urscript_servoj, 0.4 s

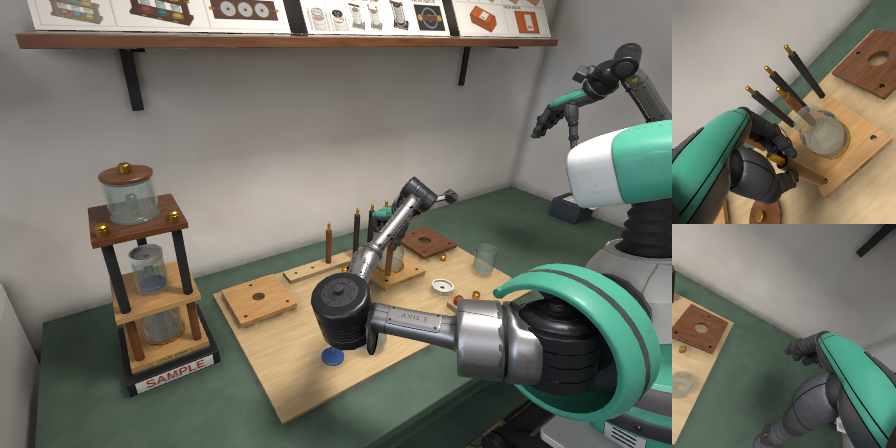R joints 132 71 -66 106 -93 111 -139, 438 -340 414, 0 0 -100, 98 -18 0, 96, tips 15 -12 123, 21 106 124, 4 106 125, -13 107 122, -28 104 102. L joints 90 41 -68 111 52 -82 53, 567 68 158, 7 -1 -100, -97 22 -7, 10, tips 15 -33 124, 24 -58 126, 6 -59 125, -10 -42 56, -22 -42 51. Torso joints 169. Base. Camera -79 665 660, 74 -48 -46, -54 -84 2
servoj([2.3075, 1.2439, -1.1489, 1.8514, -1.6218, 1.9391, -2.4236]) # right
rq_move(0) # right
set_thumb([0.015, -0.012, 0.123]) # right
set_index([0.021, 0.106, 0.124]) # right
set_middle([0.004, 0.106, 0.125]) # right
set_ring([-0.013, 0.107, 0.122]) # right
set_little([-0.028, 0.104, 0.102]) # right
servoj([1.5728, 0.7097, -1.1865, 1.9425, 0.9148, -1.4231, 0.9304]) # left
rq_move(227) # left
set_thumb([0.015, -0.033, 0.124]) # left
set_index([0.024, -0.058, 0.126]) # left
set_middle([0.006, -0.059, 0.125]) # left
set_ring([-0.010, -0.042, 0.056]) # left
set_little([-0.022, -0.042, 0.051]) # left
set_torso([0.169])
set_base([0.000, 0.000, 0.0000])

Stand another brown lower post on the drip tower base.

servoj([1.5548, 0.7118, -1.1912, 1.9383, 0.9018, -1.4020, 0.9334]) # left
rq_move(255) # left
set_thumb([0.016, -0.042, 0.122]) # left
set_index([0.023, -0.053, 0.124]) # left
set_middle([0.006, -0.054, 0.123]) # left
set_ring([-0.011, -0.042, 0.056]) # left
set_base([0.000, 0.000, 0.0001])
